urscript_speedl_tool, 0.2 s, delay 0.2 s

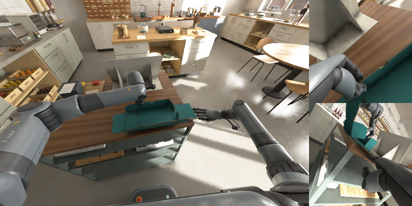R 335 622 416, -39 91 12, -87 -41 28, 51, tips 28 82 93, 34 145 94, 6 153 101, -22 144 97. L -85 499 464, 4 96 -28, 17 -28 -94, 0, tips 17 -37 123, 24 -52 124, 6 -52 124, -13 -51 120. Base. Camera 1414, 0 72 69, 100 0 0

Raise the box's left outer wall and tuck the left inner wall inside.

speedl(in_tool([0.000, 0.092, -0.091, -0.02, 0.08, -0.18]), a=5) # right
rq_move(120) # right
set_thumb([0.000, 0.000, 0.000]) # right
set_index([-0.003, 0.011, -0.021]) # right
set_middle([0.000, 0.000, 0.000]) # right
set_ring([0.000, 0.000, 0.000]) # right
speedl(in_tool([0.000, -0.002, 0.005, 0.00, 0.00, 0.00]), a=5) # left
rq_move(254) # left
set_thumb([0.000, 0.000, 0.000]) # left
set_index([0.000, 0.000, 0.000]) # left
set_middle([0.000, 0.000, 0.000]) # left
set_ring([0.000, 0.000, 0.000]) # left
set_base([0.000, 0.000, 0.00])
